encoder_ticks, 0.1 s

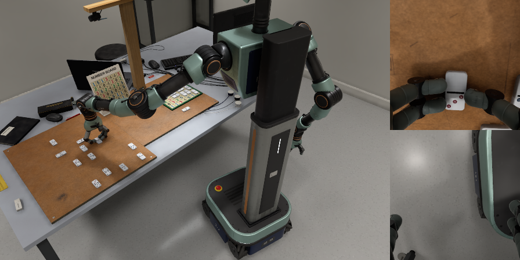R joints -46 10 78 14 -31 -89, 3 -309 447, 0 0 -100, 9 100 0, 126, tips 0 -75 146, 12 74 147, -12 74 147. L joints 8 62 52 63 -80 -108, 364 713 756, 0 0 -100, -26 97 0, 18, tips 0 18 129, 12 -17 130, -12 -17 130. Torso joints 656. Base. Camera -918 808 1793, 68 -35 -64, -47 -88 -3
1522,2162,2930,2203,1690,1031,126,0,-75,146,12,74,147,-12,74,147,2136,2754,2645,2761,1139,820,18,0,18,129,12,-17,130,-12,-17,130,656,0,0,2048

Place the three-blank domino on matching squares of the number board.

1522,2162,2930,2203,1690,1031,126,0,-75,146,12,74,147,-12,74,147,2122,2768,2666,2778,1135,833,3,0,16,128,12,-13,129,-12,-13,129,656,0,0,2048
